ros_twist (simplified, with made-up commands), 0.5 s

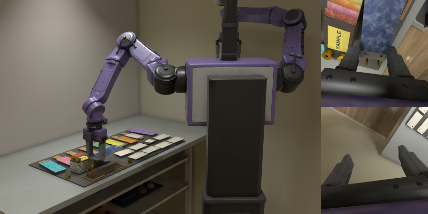R 483 -75 462, 0 0 -100, 0 100 0, 94. L 106 548 88, 1 0 -100, -51 -86 0, 55. Base. Camera -1448 280 678, 97 -1 -24, -1 -100 -1

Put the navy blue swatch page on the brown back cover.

right_twist: {linear: {x: 0.000, y: 0.000, z: 0.000}, angular: {x: 0.00, y: 0.00, z: 0.00}}
right_gripper: {position: 0.094}
left_twist: {linear: {x: -0.016, y: -0.001, z: 0.000}, angular: {x: 0.00, y: -0.01, z: -0.10}}
left_gripper: {position: 0.047}
cmd_vel: {linear: {x: 0.000, y: 0.000}, angular: {z: 0.000}}
